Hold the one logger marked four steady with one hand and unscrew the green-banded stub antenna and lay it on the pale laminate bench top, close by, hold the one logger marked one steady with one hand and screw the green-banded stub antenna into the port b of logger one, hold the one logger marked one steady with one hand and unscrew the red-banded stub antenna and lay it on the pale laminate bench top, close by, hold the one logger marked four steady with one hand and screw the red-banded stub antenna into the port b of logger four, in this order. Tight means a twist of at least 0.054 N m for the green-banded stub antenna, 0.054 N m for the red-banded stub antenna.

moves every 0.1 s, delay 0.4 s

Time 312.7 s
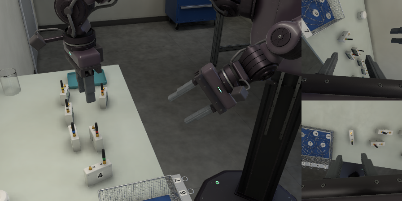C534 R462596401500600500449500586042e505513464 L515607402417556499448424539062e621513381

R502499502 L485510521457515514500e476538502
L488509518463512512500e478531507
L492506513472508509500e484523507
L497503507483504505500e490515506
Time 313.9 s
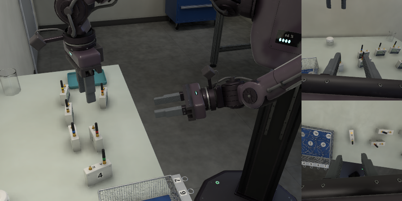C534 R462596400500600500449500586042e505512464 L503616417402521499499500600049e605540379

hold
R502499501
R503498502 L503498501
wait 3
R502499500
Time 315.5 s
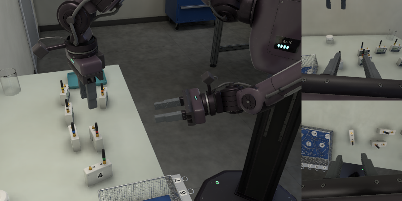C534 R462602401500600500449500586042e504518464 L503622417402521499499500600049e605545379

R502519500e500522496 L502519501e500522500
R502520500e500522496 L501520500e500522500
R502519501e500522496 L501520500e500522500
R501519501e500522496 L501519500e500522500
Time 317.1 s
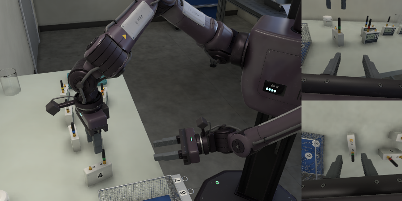C534 R462638401500600500449500586042e505555464 L503658417402521499499500600049e605582379

hold
R501508500
R501517501500499500500
R500526501500498500500
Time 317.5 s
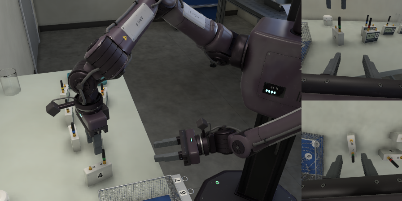C534 R462638401500600500449500586042e504555464 L503658417402521499499500600049e605581379

R499531500
R500533500500499501500
R501532500
R501527501
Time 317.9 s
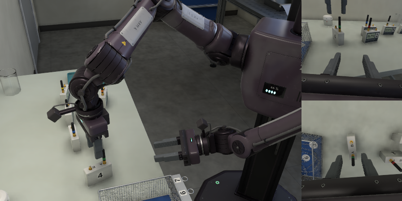C534 R462643401500600501448500586042e503556464 L503658417402521499499500600049e605582379

R501520501499500500460
R502510501499500500460
R502502500500500500460
hold
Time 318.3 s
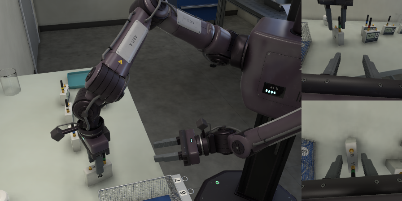C534 R461660400500600501447499585042e499563463 L503658417402521499499500600049e605582379

R501499501500500500469
hold
hold
hold
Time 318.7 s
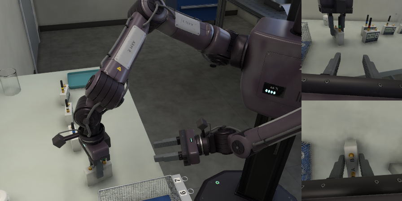C534 R462662400500600500447500585025e499565462 L503658417402521499499500600049e605581379

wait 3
R505494503500502501500
R511489507500506501500
R522490513500513500500
R531495520500519500500
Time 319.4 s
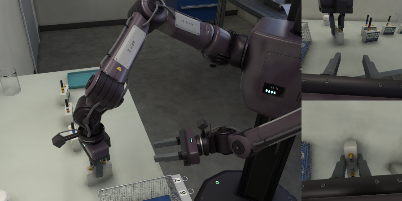C534 R461662400500600500447500585024e498565463 L503658417402521499499500600049e605582379

R534498523500521500500
R535499523500521500500 L500500500
R534499522500521499500e494510527 L494501500e500511496
R531500520500519499500 L488503500e501521493
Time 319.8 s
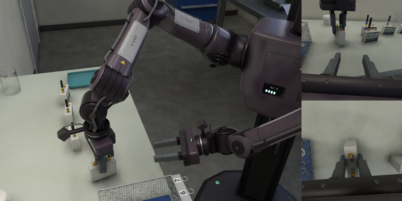C534 R468660404499600500460500592024e497563472 L503658417402521499499500600049e605582379

R520505513500512500500 L483505499e500526494
R509508506501505500500 L482506499e499527496
R503506502 L483505500e499525497
R501501500500500500500 L486504500e499522499
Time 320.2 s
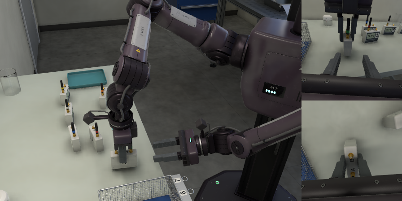C534 R481660413499600500487500599024e495565483 L502658417402521499499500600049e605583379

L493502500e500514500
hold
hold
hold
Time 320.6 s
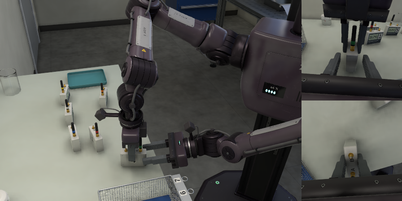C534 R486662417500600500499500600025e494567486 L493661417402521499499500600049e605596376

hold
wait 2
R500500501
hold
hold
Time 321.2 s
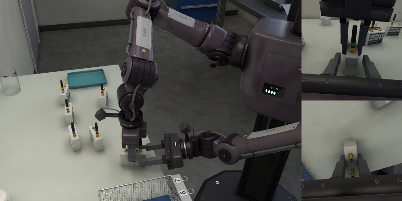C534 R486662417500600500499500600024e494567486 L491662417402521499499500600049e605597376

hold
R501500500500500501515 L501500501501500500460
R501500500500500501512 L501500501501500500460
L501499500500500501460
hold
L501499500
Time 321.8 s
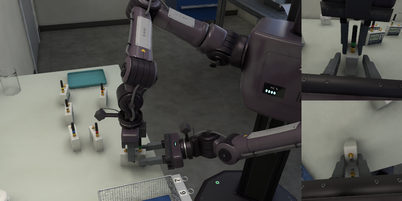C534 R486662417500600500499500600024e494568487 L492662417402521499499500600049e605597376

L501499500500500500466
hold
hold
R501494501
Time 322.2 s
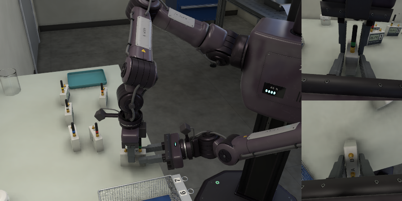C534 R486663416500600500499500600036e494568486 L491662417402520499499500600025e605597376

R501485501
R506478501500500500496e505489501
R513475500e509483500
R516477501500507500493e511481499
R515482501500520500500e509485500
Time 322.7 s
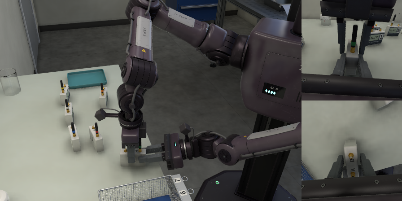C534 R486661417499600500499500600036e495567487 L491662417402520499499500600024e605597376

R511489501500533500500e503494499
R506495500500543500500e502496498
R502499500500549499497e501498497
R501499501500552500500
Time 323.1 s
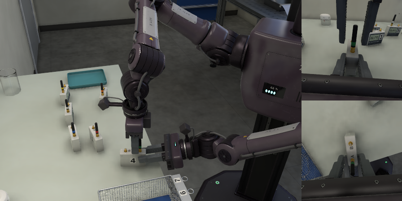C534 R490652417499600500503500600029e498561488 L491662417402520499499500600024e605597376

R501499501499552500500e500500498
R501499501499551500500
R501499500500552500497
R501499500500552500500e501498496
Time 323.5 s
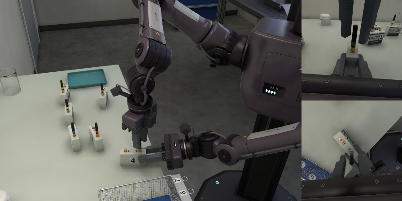C534 R493650417500600500568500573026e499559488 L491662417402520499499500600024e605597376

R501499501500552500500
R502499501500551500500
R502500500499551500497
R501499500499550500500
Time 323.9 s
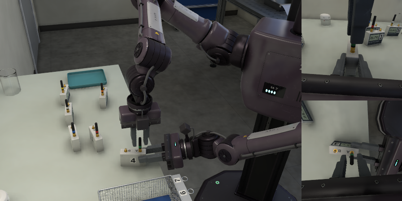C534 R492650417500600500600500502024e499559488 L491662417402521499499500600024e605597376

R501499501500543500500
R501499501500531500500
R501499500500519500500
hold
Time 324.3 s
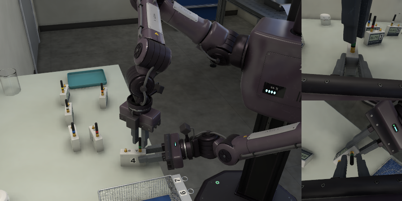C534 R493650417499600500573500431021e498561489 L491662417402521499499500600024e605597376

hold
hold
R502499501
R502499501500500500480
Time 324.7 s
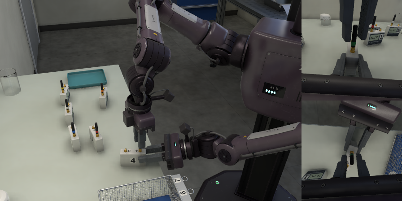C534 R492650417500600500540500408021e497562489 L491662417402521499499500600024e605597376

hold
hold
hold
hold
hold
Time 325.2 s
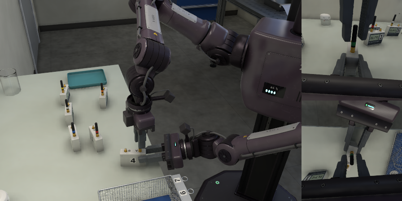C534 R492650417500600500539500408020e497562489 L491662417402521499499500600024e605597376

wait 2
R502499501500475501500
R502499501500450501500
R502499501500442500500
R501499500501442500500
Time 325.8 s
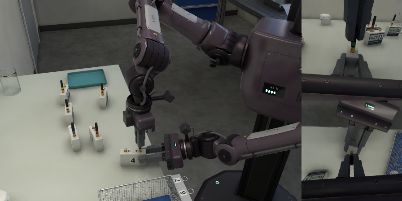C534 R493650417500600500539500408007e497562489 L491662417402521499499500600024e605597376

R501499500501442500500
R501499500500441500500
R501499501500441500500
R502499501500442501500
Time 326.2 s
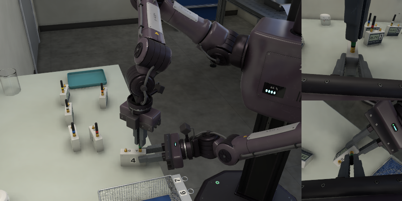C534 R493650417500600500594500465007e499559489 L491662417402520499499500600024e605597376

R502499501500442501500
R502499501501441500500
R501499501501441500500e504495495
R501499500500442500500e501499497
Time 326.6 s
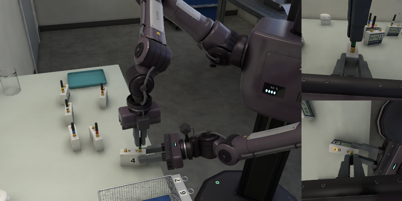C534 R492649417500600500591500542007e501556488 L491662417402520499499500600024e605597376

R501499501500442501500e499501498
R501499501500441501500e500500497
R502499501501441500500e498502497
R501499501501442500500
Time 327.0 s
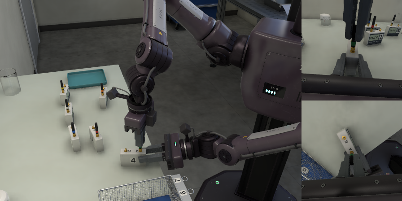C534 R493649417500600500513500599007e504552487 L491662417402520499499499600024e605597376

R501499500500442500500e501499497
R501499501500441501500e499501499
R502499501500441501500e499501498
R501499501500441500500e499501498
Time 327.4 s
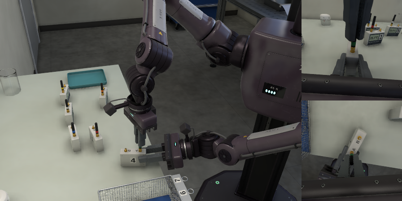C534 R493649417500600500439500579007e504552487 L491662417402520499499499600024e605597376

R501499501500441500500e499501497
R501499501500442500500e499501497
R501499501500442501500e501499496
R502499500501442501500e499501497
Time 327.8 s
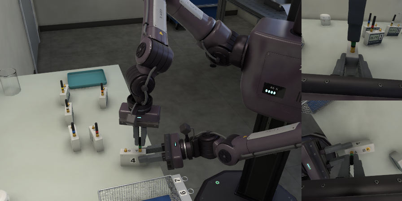C534 R493649417500600500401500490007e504552487 L491662417402520499499500600024e605597376

R502499500501441500500
R501499501500445500514
R501499501500466500511
hold
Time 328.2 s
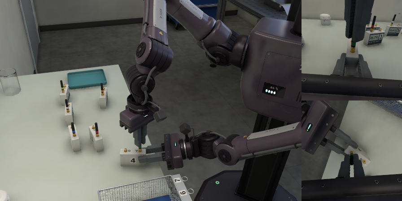C534 R493649417499600500437499423007e504551487 L491662417402520499499500600024e605597376

hold
hold
hold
R501499500500504501500
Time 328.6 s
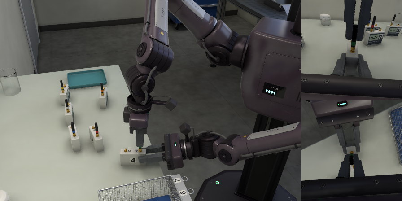C534 R493649417500600500495500400013e506549486 L491662417402520499499500600024e605597376

R501499500500524500500
R502499501500546500500
R502499501499556500500e490513502
R502499501499558500500
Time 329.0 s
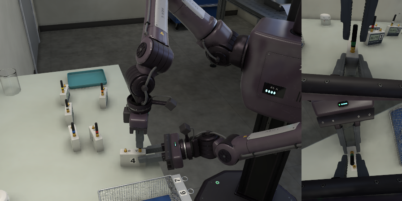C534 R492649417499600500493500400018e506549486 L491662417402521499499500600024e605597376

R501499500500558500500
R501499500500558500500
R501499500500558501500e492511500
R501499501500558501500
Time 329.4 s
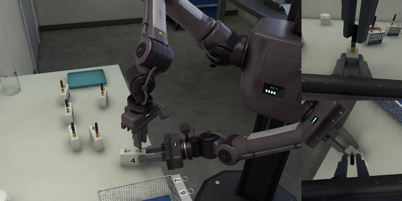C534 R493649417500600500432500427018e504553487 L491662417402520499499500600024e605597376

R502499501499558500500e497504499
R501499500499558500500
R501499500500558500500e499502498
R501499500500558500500e502497497
